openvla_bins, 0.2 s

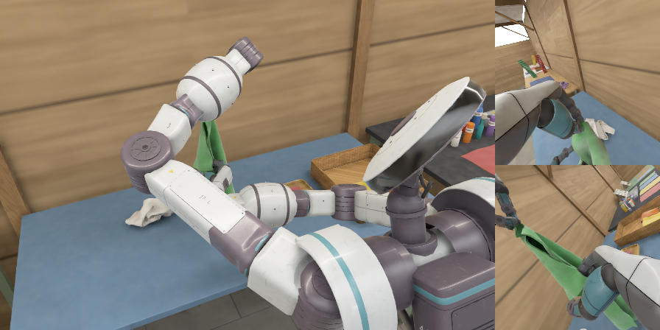R -155 15 1406, -63 -24 74, 76 -38 52, 48, tips 22 24 153, 30 92 155, 6 92 154. L -141 -200 1321, -8 61 79, 100 2 8, 0, tips 19 -52 153, 29 -68 155, 5 -57 153. Base. Camera 1898, -4 -84 -55

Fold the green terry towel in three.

129 127 129 128 128 128 81 128 130 128 128 125 128 128 125 128 128 128 128 128 128 128 0 128 128 128 128 128 128 128 128 128 128 128 128
